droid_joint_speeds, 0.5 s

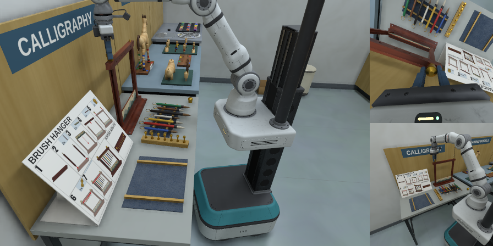R joints 2 29 63 0 88 165, 659 -21 381, 0 0 -100, -23 97 0, 29. Torso joints 442. Base. Camera 507 957 687, -14 -82 -56, -99 16 2

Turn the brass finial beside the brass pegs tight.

[0.00, 0.00, 0.01, 0.00, -0.01, -0.23, 0.60, 0.000, 0.000, 0.000, 0.000]
